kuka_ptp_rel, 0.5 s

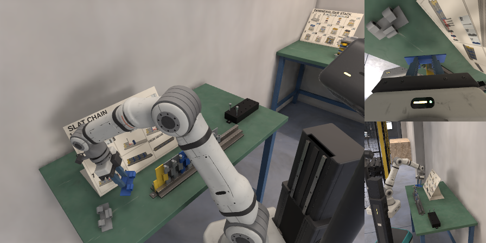R joints 36 23 99 -9 76 -19, 411 -294 89, -34 6 -94, -23 -97 2, 34. Torso joints 382. Base. Camera 298 369 782, -15 -80 -58, -97 23 -6

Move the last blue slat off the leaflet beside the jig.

PTP_REL {A1 0.23, A2 4.47, A3 1.24, A4 0.36, A5 -2.42, A6 1.75}
GRIP(0.5)
